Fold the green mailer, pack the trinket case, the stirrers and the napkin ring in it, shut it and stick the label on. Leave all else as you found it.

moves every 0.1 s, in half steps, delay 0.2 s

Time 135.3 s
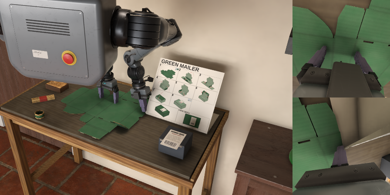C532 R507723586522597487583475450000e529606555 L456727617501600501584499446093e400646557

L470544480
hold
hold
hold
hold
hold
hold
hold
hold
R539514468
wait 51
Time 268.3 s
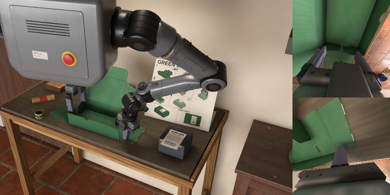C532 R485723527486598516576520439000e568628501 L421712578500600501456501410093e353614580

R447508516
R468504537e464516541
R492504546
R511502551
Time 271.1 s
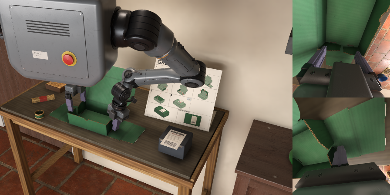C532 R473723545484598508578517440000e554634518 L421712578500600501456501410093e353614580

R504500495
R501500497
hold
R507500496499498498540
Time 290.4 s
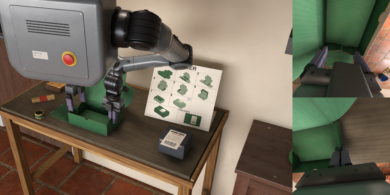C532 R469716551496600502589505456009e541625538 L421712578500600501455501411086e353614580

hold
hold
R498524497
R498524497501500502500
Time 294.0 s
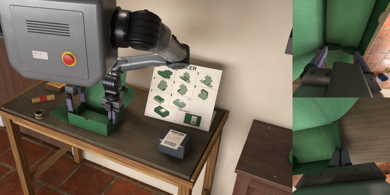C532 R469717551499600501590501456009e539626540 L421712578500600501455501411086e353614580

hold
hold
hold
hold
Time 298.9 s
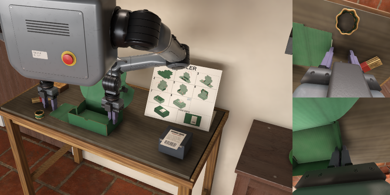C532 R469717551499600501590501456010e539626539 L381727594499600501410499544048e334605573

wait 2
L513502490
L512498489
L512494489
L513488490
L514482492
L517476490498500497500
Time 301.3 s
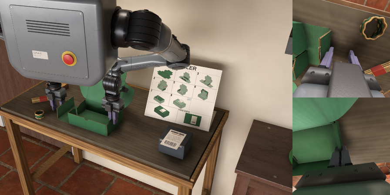C532 R469717551499600501590501456010e539626539 L394727587502600499410502544049e337608574

L508504493e508506502
hold
L508504493
hold
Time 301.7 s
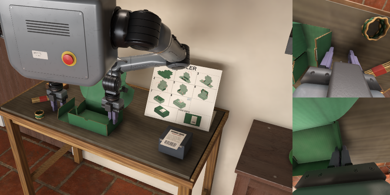C532 R469717551499600501590501456010e539626539 L395728587500600500410500544049e340608576

L508504493500500500500
hold
hold
hold
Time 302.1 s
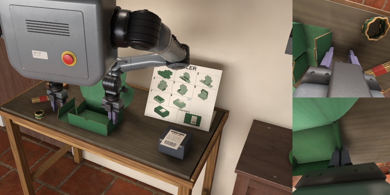C532 R469717551499600501590501456010e539626539 L395728587500600500410500544048e340608576

L506500494
L508494493
L508484493
L509476492499500498500
L513470490497500495500
L516466488495500491500
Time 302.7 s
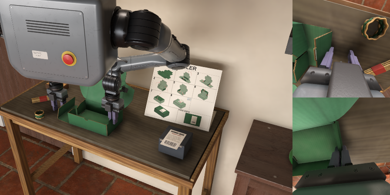C532 R469717551499600501590501456010e539626539 L395726587500600500410500544049e340608576

L522462485493500483500
L530462483489500476500
L535464480483500466500
L540468477478500457500
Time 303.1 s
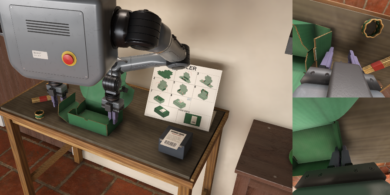C532 R469717551499600501590501456010e539626539 L398719586506600497411507544049e336604574

L542478476477500451500
L548486475475500448500
L550492474477500456500
L551494473483500466500
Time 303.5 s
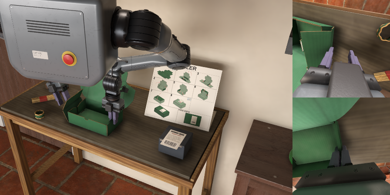C532 R469717551499600501590502456010e539626539 L406712581535592483418540541050e328602569

L550496471
L547498473501498502500
L536500479510498522500e527500524
L523506484516500537500
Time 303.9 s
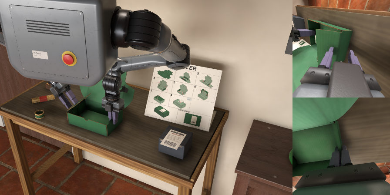C532 R469717551499600501590501456010e539626539 L417711576557577472431563534050e328606567

L511512491521500545500
L503518494524500551500
L501516497524500551500
L499514498524502546500
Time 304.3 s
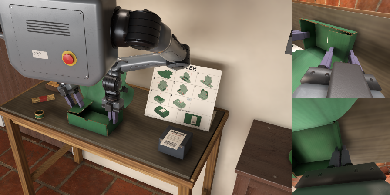C532 R469717551499600501590501456010e539626539 L423711573537591482418541540050e336607574

L496508500518502536500
L494504501512500525500
L494504501508500514500
hold
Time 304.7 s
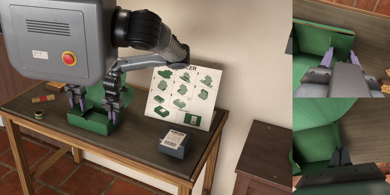C532 R469717551499600501590501456010e539626539 L424714573506600497410507544050e354610582

L497502499
hold
L499502498500500500472
L497502499499500498500
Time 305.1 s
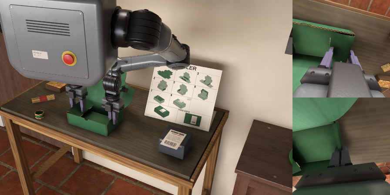C532 R469717551499600501590501456010e539626539 L423714573500600500410500544050e358610584

L496502500498500497500
L494500501497500495500
L491500500496500493500
L491502500494500490500
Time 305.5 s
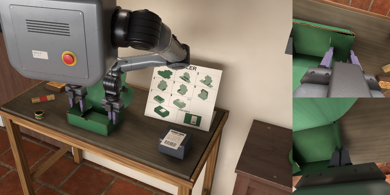C532 R469717551499600501590501456010e539626539 L423714573502600499410502544050e357610583

L493502500494500490500
L496504498494500490500
L495506499494500490500
L493506500496500493500
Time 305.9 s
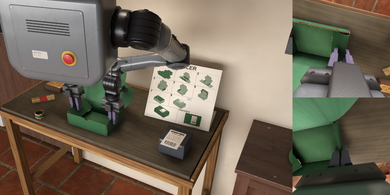C532 R469717551499600501590501456010e539626539 L421714574509599496411510544023e351609581

L496506500498500497500
hold
hold
hold
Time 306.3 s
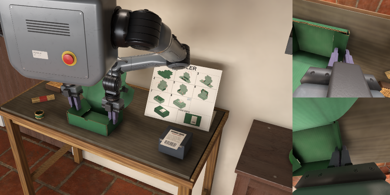C532 R469717551499600501590501456010e539626539 L420714575514599493411515544022e346608579

hold
hold
R499500498500500500500 L499500498500500500500
hold
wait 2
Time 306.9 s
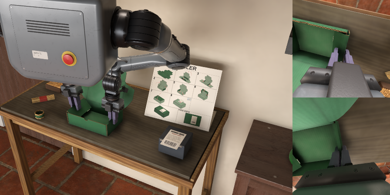C532 R469717551499600501590501456010e539626540 L420714575514599493411516544022e346608579

hold
R502510499500500500490 L499504498
R503516498 L497506499
R503518498 L497506499500498500500
hold
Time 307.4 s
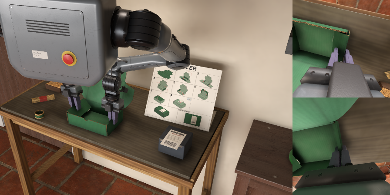C532 R469717551499600501590501456010e539626539 L420714575514599493411516544022e346608579

hold
hold
hold
L497504499
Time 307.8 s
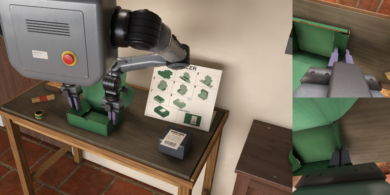C532 R469717551499600501590501456010e539626539 L420715574515599493411516543022e346608579

L497504499501500502492
hold
hold
hold
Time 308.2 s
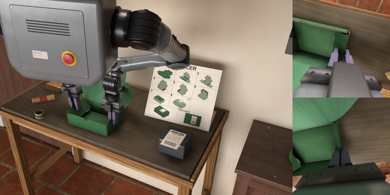C532 R469717551499600501590501456010e539626539 L420715574514599493411516543022e346608579

L499502498500500500493
hold
L499502498500500500494
hold
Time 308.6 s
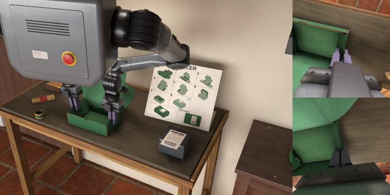C532 R469717551499600501590501456010e539626539 L420715575514599493411516543015e346608579

hold
hold
L499504498
L497506499
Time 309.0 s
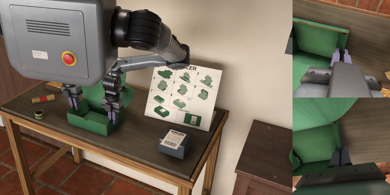C532 R469717551499600501590501456010e539626539 L420715575514599493411515544014e346608579

L497512499
L496518500501500502500
L496524500
L495528499500498504500
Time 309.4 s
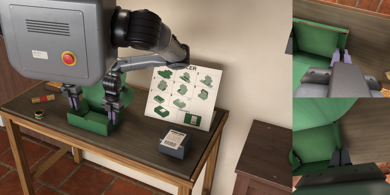C532 R469717551499600501590501456010e539626539 L420715575514599493411516544014e346608579

L495530499501498506492
L495528499504500507500
L495524499505498509500
L495524499505500509500
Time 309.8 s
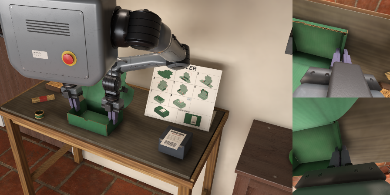C532 R469717551499600501590501456010e539626539 L420716575512599494411513544012e347609579

L495524499504500507500
L495526499503500505500
L495526499503500505500
L495528499503500505500
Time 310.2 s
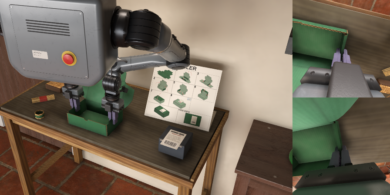C532 R469717551499600501590501456010e539626539 L420717575505600497410506544010e351610581

hold
L495528499501500502500
hold
hold
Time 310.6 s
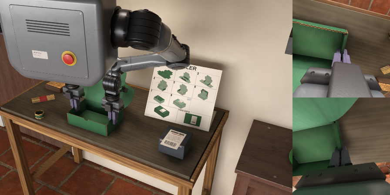C532 R469717551499600501590501456010e539626539 L420717575502600499410502544009e354610582

hold
hold
hold
hold
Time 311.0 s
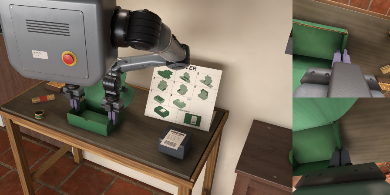C532 R469717551499600501590501456010e539626539 L420717575502600499410502544009e354611582

hold
hold
hold
L495528499500498500500
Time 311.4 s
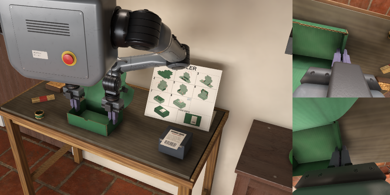C532 R469717551499600501590501456009e539626539 L420717575501600500410501544009e354611582

L495528499501498502500
hold
L495528499501500502500
hold
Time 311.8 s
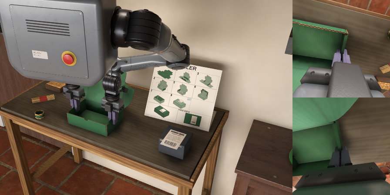C532 R469717551499600501590501456009e539626539 L420717575500600500410500544009e355611582

hold
hold
L495528499500498500507
hold
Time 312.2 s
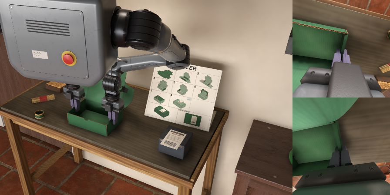C532 R469717551499600501590501456009e539626539 L420717575500600501410499544009e356611582

L495530499
hold
L495532499499500498500
L495528499499500498507
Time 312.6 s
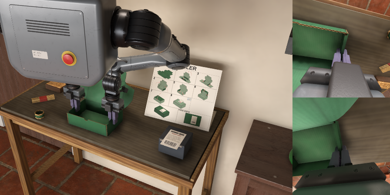C532 R469717551499600501590501456009e539626539 L420717575499600501410499544010e356611582

L493530500
hold
hold
L493532500
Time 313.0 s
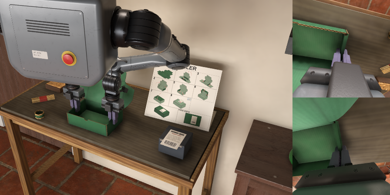C532 R469717551499600501590501456009e539626539 L420717575501600500410501544010e355611582

hold
hold
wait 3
R503516498500500500521 L493528500499498503520
R503514498 L493526500
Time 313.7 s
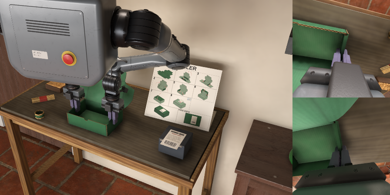C532 R469717551499600501590501456009e539626539 L420717575501600500410501544010e355611582

R502510499 L495518499
R502504499 L496512500
R499496498 L497506499
R498492501 L499502498500500500500
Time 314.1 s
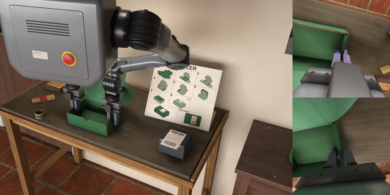C532 R469718551499600501590501456030e539626539 L419717575500600500410500544015e355611582

R498492501 L502494499
R500488500e499480514 L501488502
R500472500e499458531 L502470499
R502452499e498438540 L499452498
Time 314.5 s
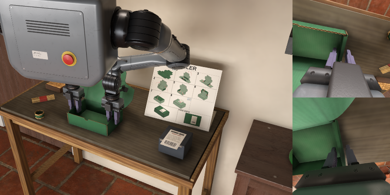C532 R469716551499600501590501456030e539625540 L419717575500600500410500544030e355611582

R505440493498504501500e501430538 L494442506501496502500
R512438484498514501500e508430530 L485442513502488503500
R524454470499530503500e528446509 L466462533502474503500
R535472457500546504500 L449486552502462503500
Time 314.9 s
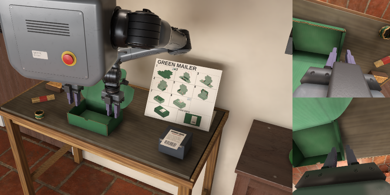C532 R470705549499600501588501453030e539613547 L418706576499600501409499542030e353606583

R543484446501558506500 L437500568503454505500
R543492443500562507500 L437506575504448507500
R541494451500554507500 L441506582506446506500
R533496461500544507500 L446506586507446505500e486488496
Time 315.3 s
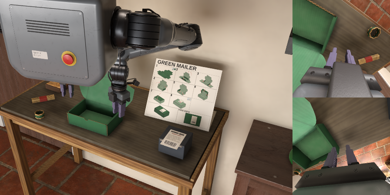C532 R478699539495600502565505424030e549607544 L407702588496600502401495512030e345601581

R518498476500528504500 L450504591509446504500
R508500491498512501500 L453500591509446504500
L455500595509448504500
R503502501500500500500 L458502595509450504500
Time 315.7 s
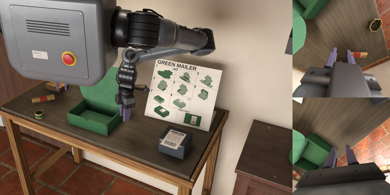C532 R484697532492600504541507409030e560608534 L395703607491599504405493470030e342599580

R502502499 L460502595511450503500
L460502592511450503500
L459504593511452503500
L463508588511454503500
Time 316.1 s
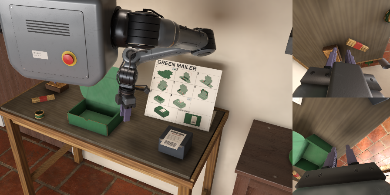C532 R484698532492600504541507409030e561608534 L385703628486599507424494435030e345599582

L469520571510462501500
L479530551508472502500
L489530525505486501500
L498524508
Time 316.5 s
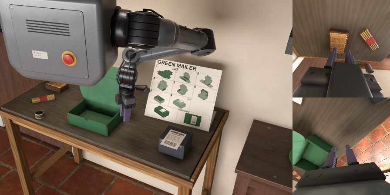C532 R484698532492600504541507409030e560608534 L377706645482598508448498414030e354602585

hold
L500504500500500500500
hold
R500500500
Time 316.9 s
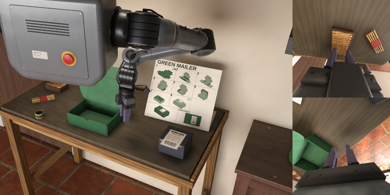C532 R484698532492600504541507409030e560608534 L377710648481598509452499412030e359605586

hold
hold
hold
R499500503
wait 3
L500502500500500500540
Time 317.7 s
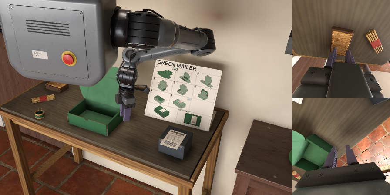C532 R484698532492600504541507409030e560608534 L377710647482598509452499412030e359605586

L499504503500500500540
L499508503500500500540
L499508503500500500540
L499510503500500500540
L500512504500502500540
